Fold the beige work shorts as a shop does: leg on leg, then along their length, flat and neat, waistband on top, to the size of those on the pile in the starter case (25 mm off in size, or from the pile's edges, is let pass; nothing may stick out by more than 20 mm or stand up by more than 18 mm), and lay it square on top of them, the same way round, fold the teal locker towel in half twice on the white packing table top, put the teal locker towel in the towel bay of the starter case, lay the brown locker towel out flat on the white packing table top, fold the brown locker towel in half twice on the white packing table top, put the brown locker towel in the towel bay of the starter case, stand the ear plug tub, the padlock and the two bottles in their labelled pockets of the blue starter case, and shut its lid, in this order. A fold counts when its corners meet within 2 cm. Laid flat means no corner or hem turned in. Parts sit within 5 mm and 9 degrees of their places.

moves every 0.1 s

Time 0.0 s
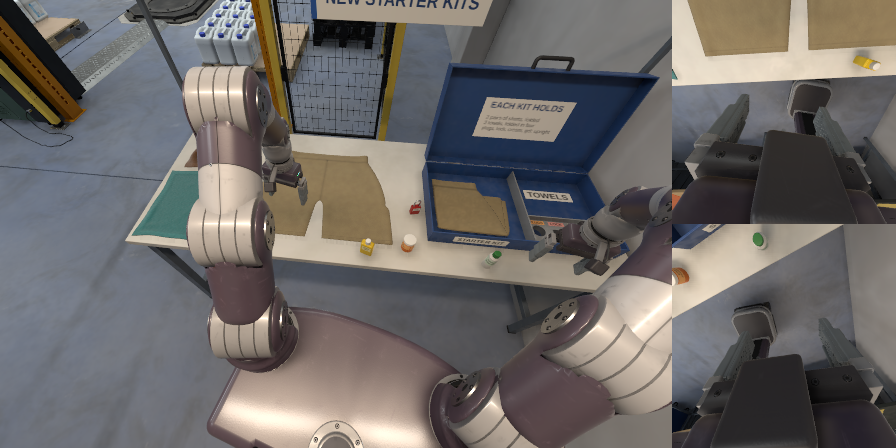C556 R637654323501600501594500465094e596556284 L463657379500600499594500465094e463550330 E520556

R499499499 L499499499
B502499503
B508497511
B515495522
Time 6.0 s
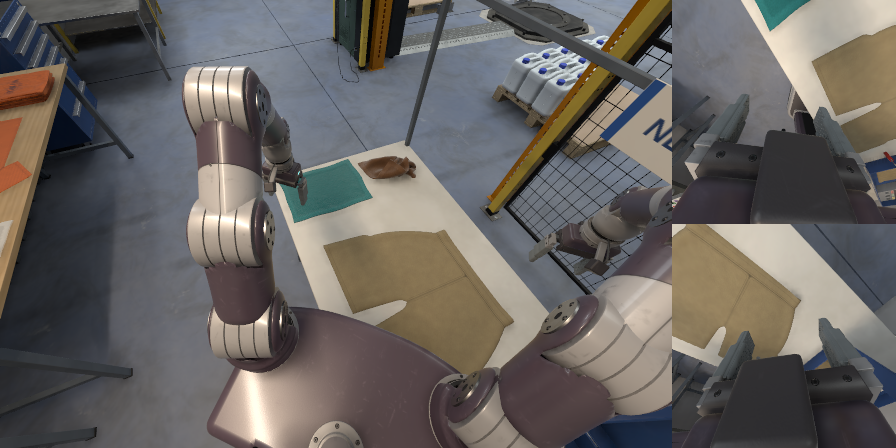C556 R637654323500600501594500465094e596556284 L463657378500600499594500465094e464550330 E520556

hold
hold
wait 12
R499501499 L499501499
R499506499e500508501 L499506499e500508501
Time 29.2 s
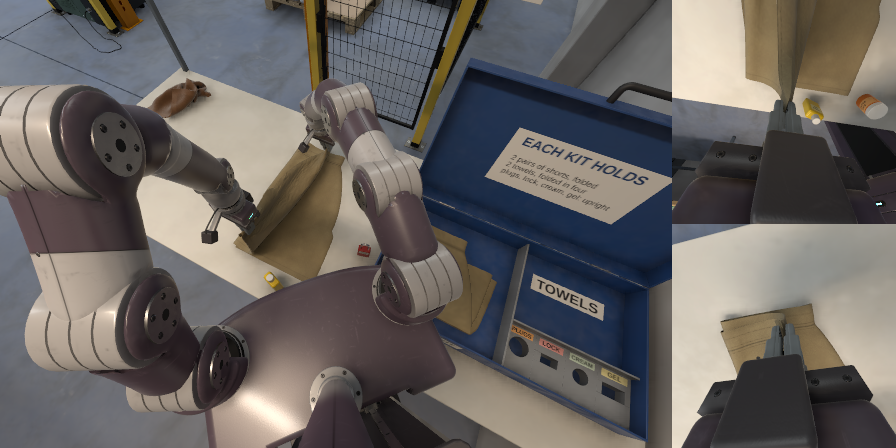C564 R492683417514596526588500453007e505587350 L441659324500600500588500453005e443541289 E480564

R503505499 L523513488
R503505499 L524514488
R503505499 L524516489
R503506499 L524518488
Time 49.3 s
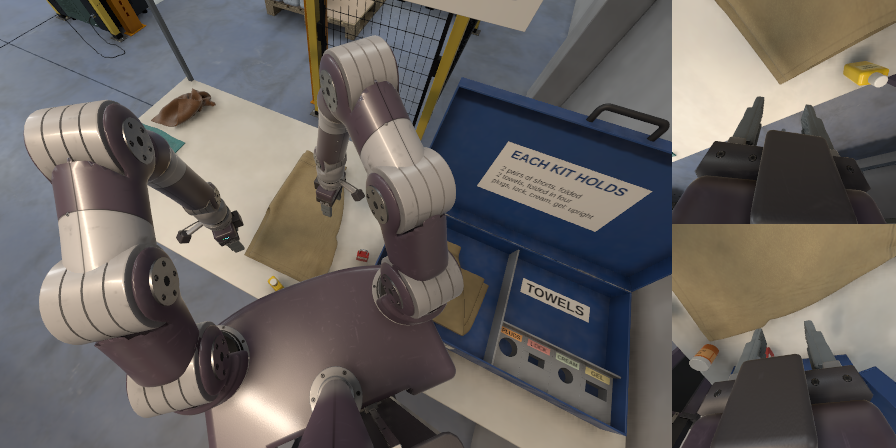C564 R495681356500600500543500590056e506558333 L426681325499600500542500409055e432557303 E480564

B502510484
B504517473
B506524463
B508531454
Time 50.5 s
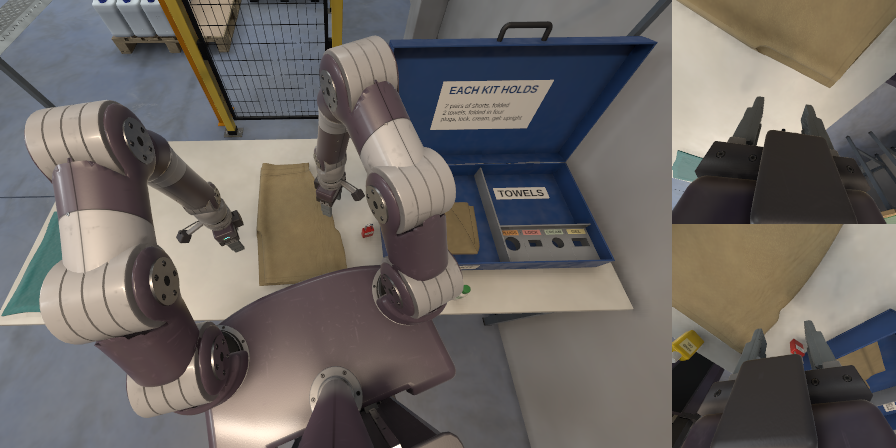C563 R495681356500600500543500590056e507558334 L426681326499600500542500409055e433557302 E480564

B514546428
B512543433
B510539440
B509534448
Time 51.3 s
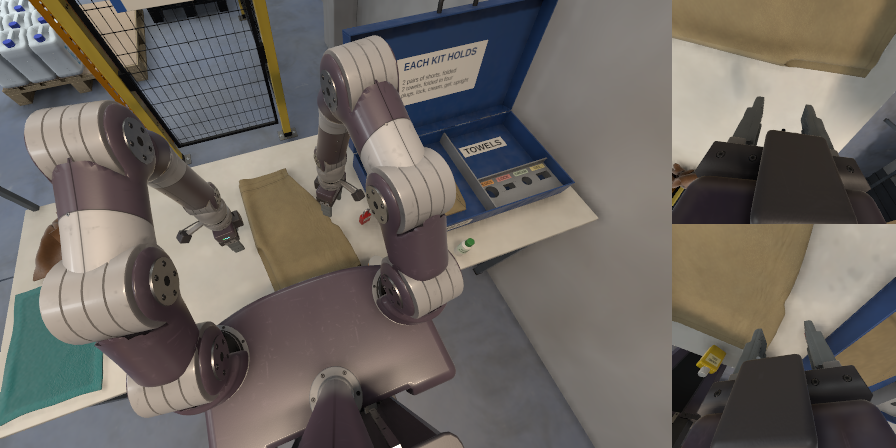C564 R496681356500600500543500590056e508558333 L427681325500600500542500409055e433557303 E480564

hold
hold
hold
hold
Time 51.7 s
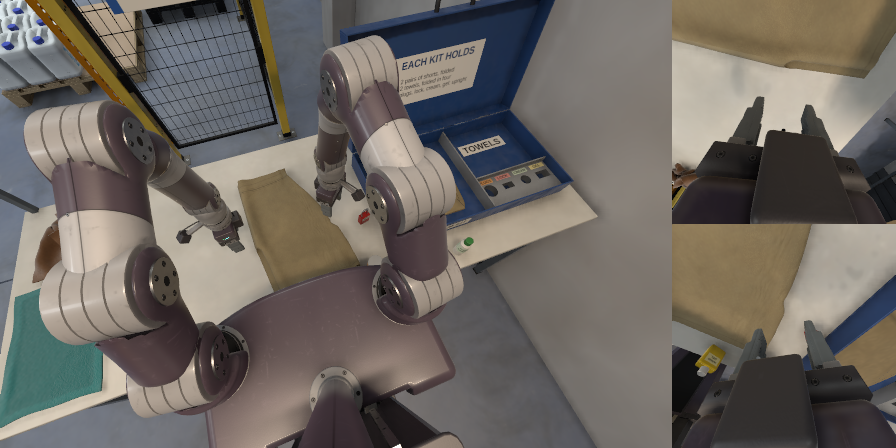C564 R495681356500600500543500590056e506558333 L426680325499600500542500409055e431557303 E480564

hold
hold
hold
hold
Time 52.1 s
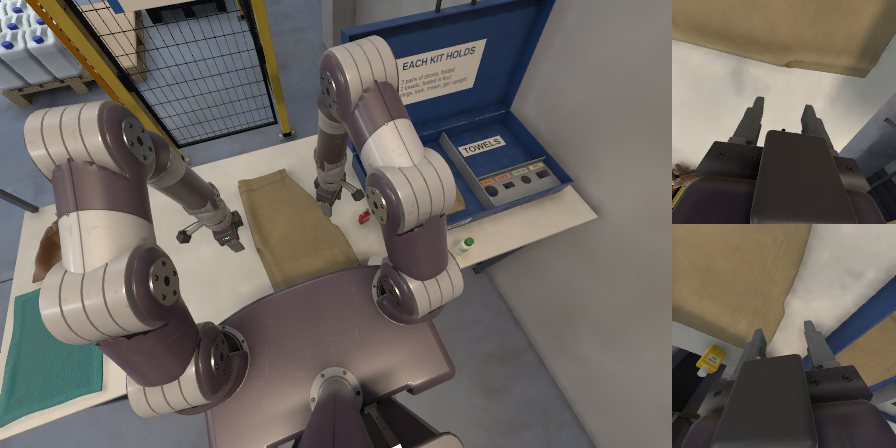C564 R495681356500600500543500590056e507558333 L426681325499600500542500409055e432557303 E480564

E510499
E534497
E561494
E575493
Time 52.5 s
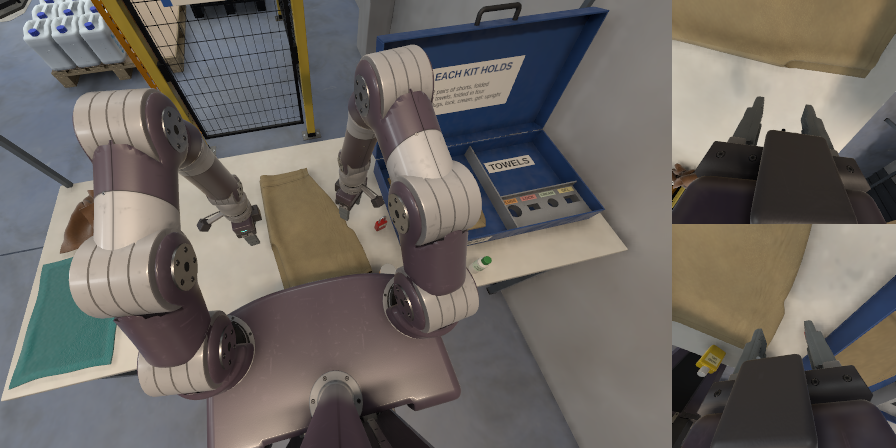C563 R515681354500600500557500582056e522559330 L442681335499600500527500404055e443557312 E489563

E566494
hold
hold
hold
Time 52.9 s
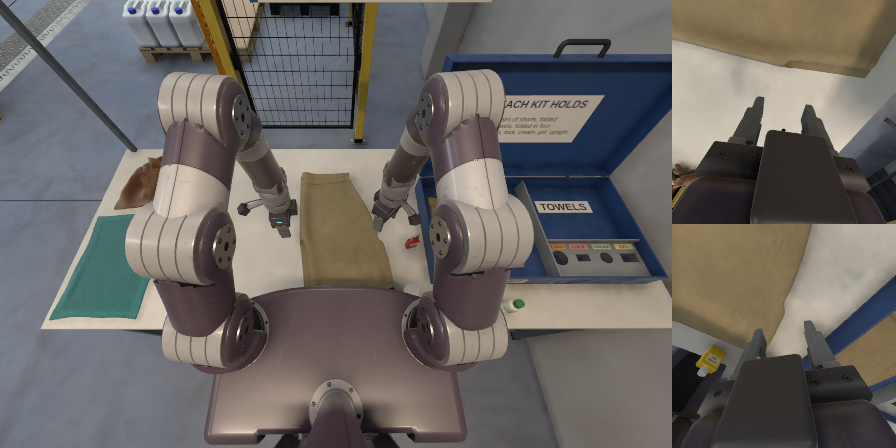C562 R536681349500600500571500571056e539559323 L461681344499600500509500400055e459557321 E500562

hold
hold
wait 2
R497504500500493500500 L506504501
R494510500500487500500 L512510504500501500500
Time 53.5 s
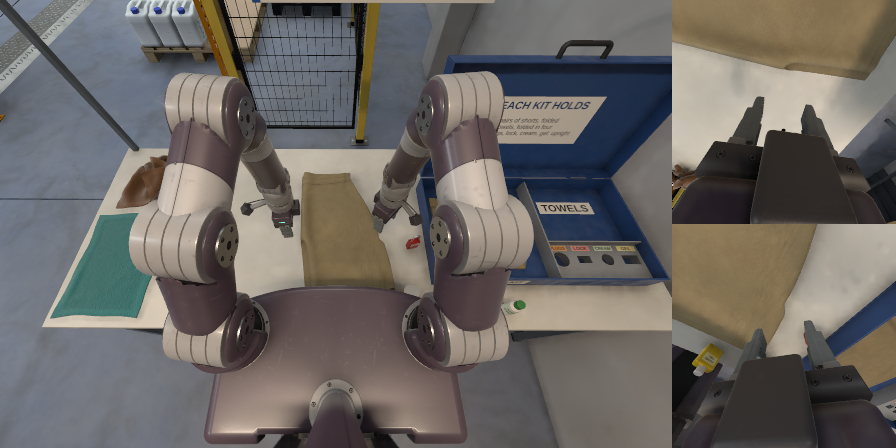C562 R536683349500600500566500575056e539560324 L463683345499600500508500400055e460558322 E500562

R493512501500485500500 L514512505
R493511501500484500500 L513512504500501500500
R494511501500484500500 L512512503
R494512500500485501500 L511511503501501499500
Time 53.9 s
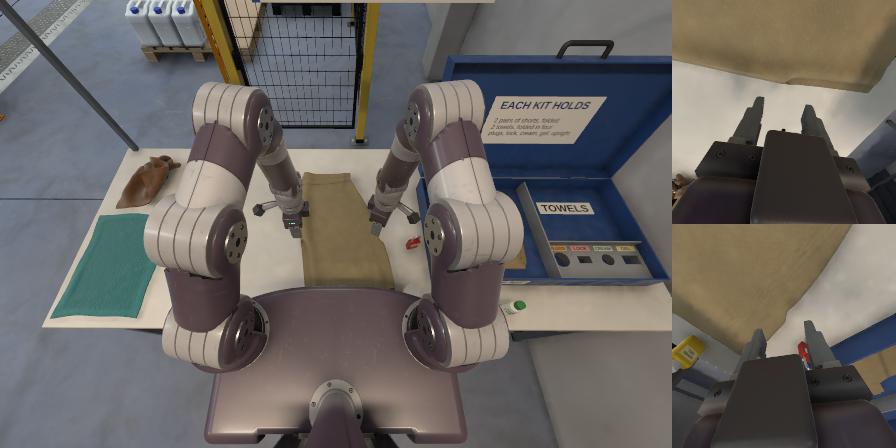C562 R533688350501600500546500589056e536564327 L469688346499600500507500400055e464564324 E500562

R494512500501485501500 L510512503501502499500
R495512500501484500500 L509512503
R496513500500484500500 L508513502500501500500
R497513500500485500500 L508513502
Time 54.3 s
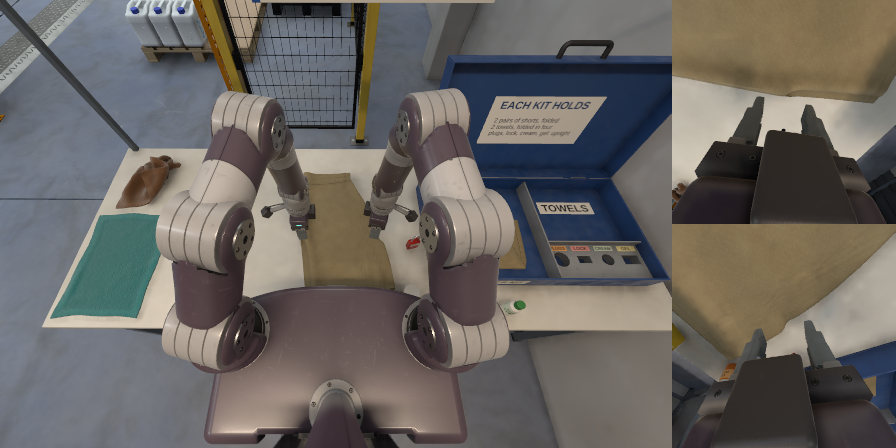C562 R531694350500600500524500597056e534570329 L473694348499600500505500400055e467569327 E500562

R497513500500485500500 L507513502500501500500
R497513500500485500500 L505513501500501499500
R497513499500486501500 L504513501501501499500
R497513500501488501500 L503513501501501500500
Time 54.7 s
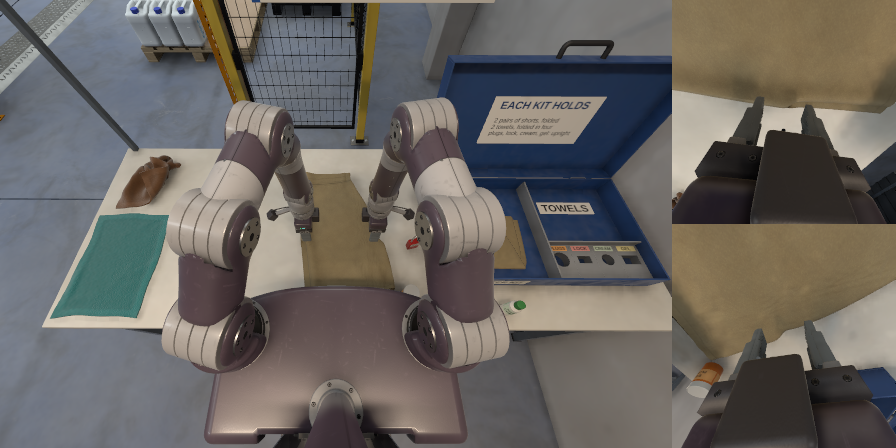C562 R530701350500600500502500600056e533575332 L475701349500600500503500400055e470575330 E500562

R499514500501493500500 L502514500500501500500
R499515500 L502515500
R499515500 L502515501
R499515499500500500500 L501515500
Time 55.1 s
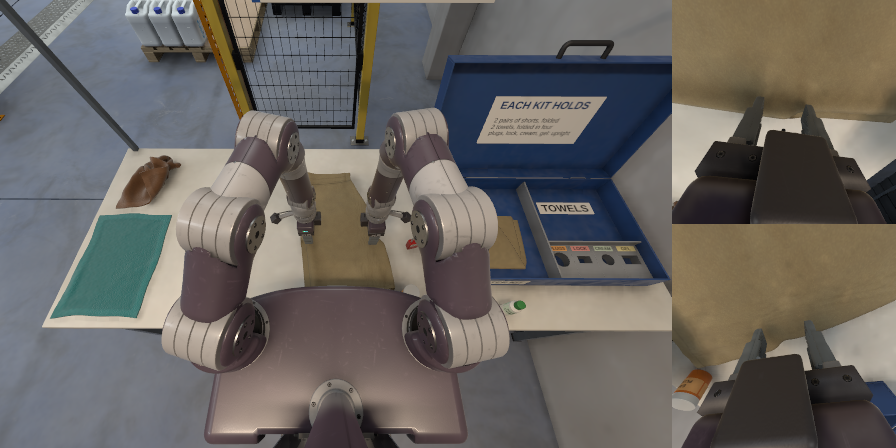C562 R529708351500600500498500600056e532582334 L476708349500600500502500400055e471581332 E500562

R499513499 L500514499
R500511499 L500512499
R500510499 L500511499
R500508499 L500510499
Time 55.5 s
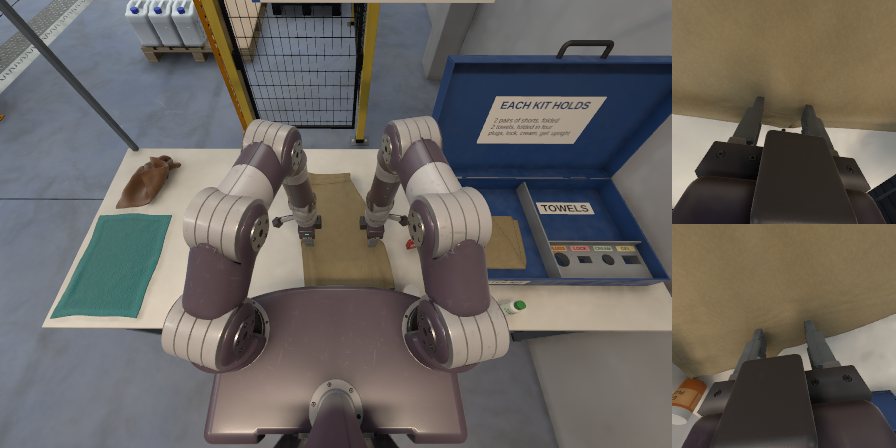C562 R529713351500600500498500600056e532587336 L476713350500600500502500400055e471587334 E500562

R500505499 L500505499
hold
hold
hold
R500504499500500500490 L500503499500500500493
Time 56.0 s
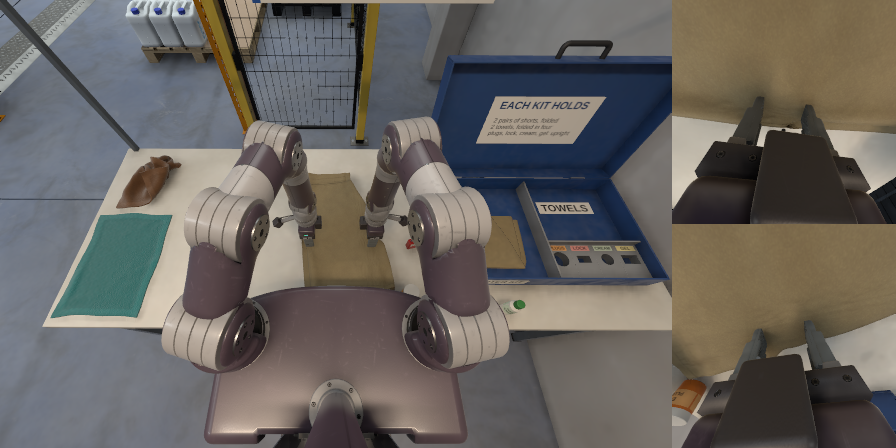C562 R529713352500600500498500600056e532587337 L476713350500600500502500400055e471588335 E500562

R500504499500500500490
hold
R500504498499500500503
R500504498499500500496 L500503498500500500494
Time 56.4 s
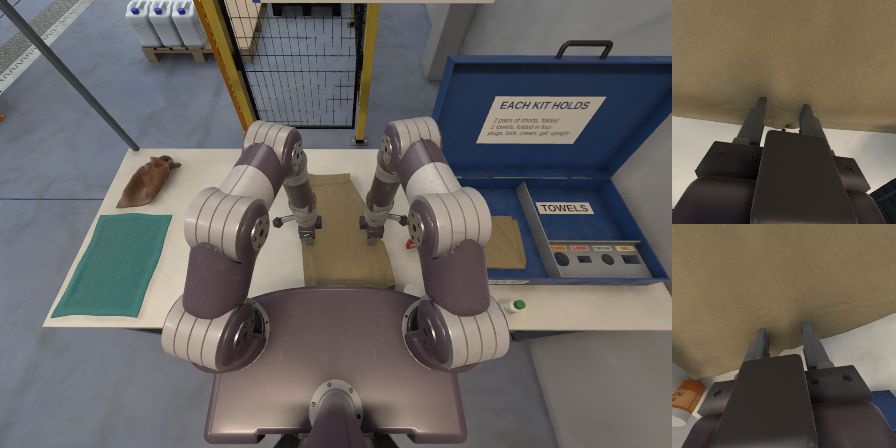C562 R529713352500600500498500600048e532587337 L476713350500600500502500400048e471588335 E500562

hold
hold
hold
R501503498500500500492 L499503499500500500493
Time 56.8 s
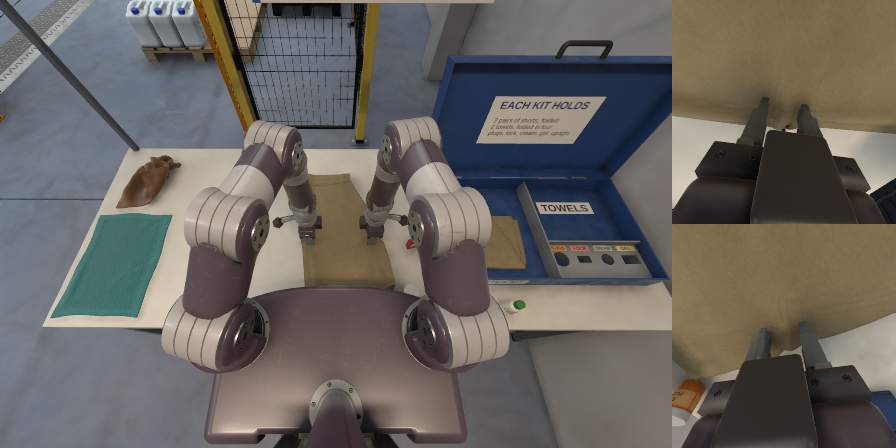C562 R529713352500600500498500600043e532587337 L476713350500600501502501400043e471588334 E500562

hold
hold
hold
R500504498499500500494 L500503498499500500494
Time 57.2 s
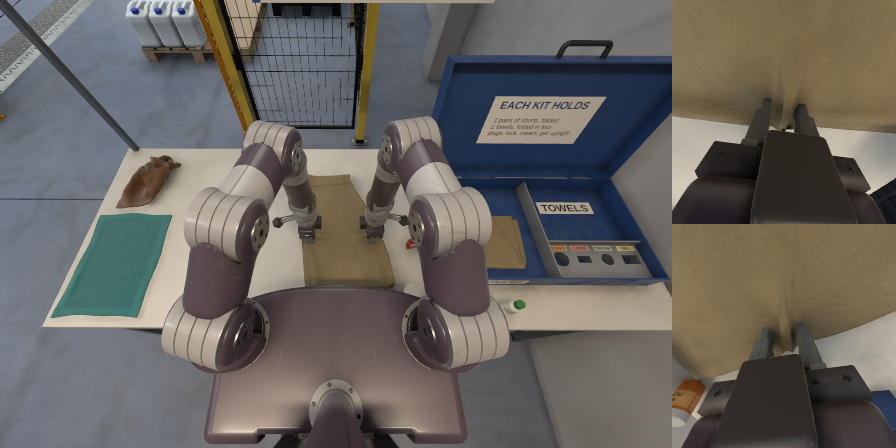C562 R529713352500600501497499600036e532587336 L476713350500600501502501400036e471588334 E500562

hold
hold
hold
R501504498500500499493 L499503499500500500493
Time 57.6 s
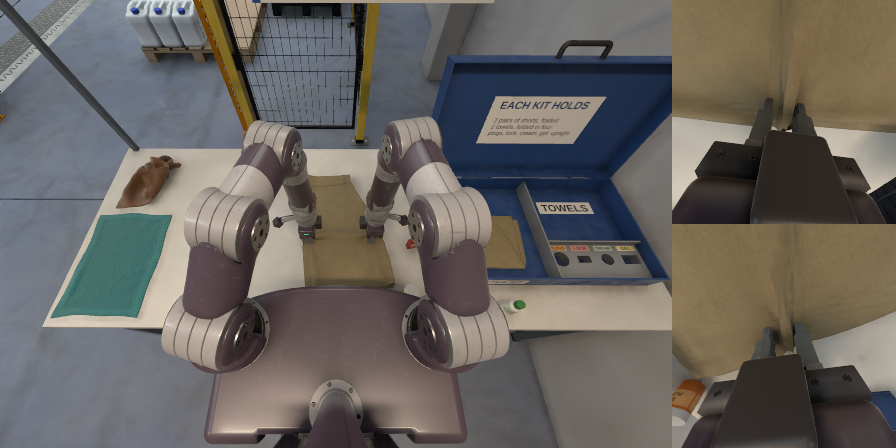C562 R529713352500600500497500600031e532587337 L476713350500600500502500400031e471588335 E500562

hold
L500503498
hold
R500504498499500500493 L499503498500500501493
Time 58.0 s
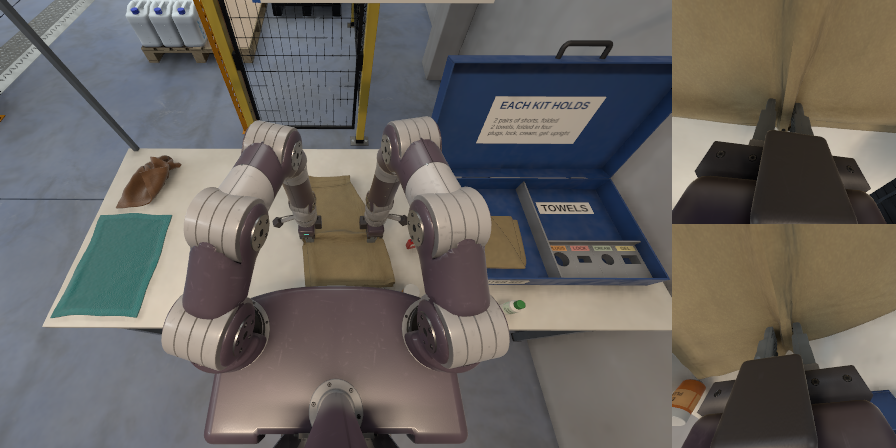C562 R529713352500600501497499600025e532587336 L476713350501600500502500400024e471588335 E500562

hold
R501504497500500500500
hold
R500504498500500500492 L500503498499500500493
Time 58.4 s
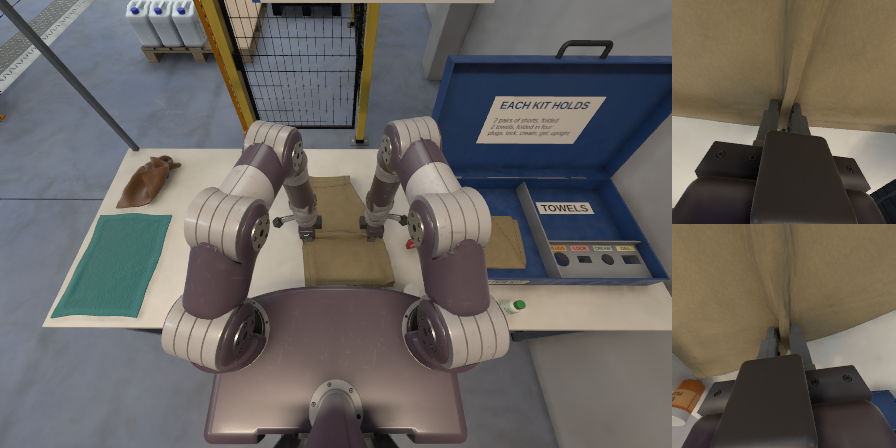C562 R529713352500600501497499600020e532587336 L476713350500600501502501400019e472588334 E500562

hold
R501504497
hold
R500504497499501500492 L499503497499500500493
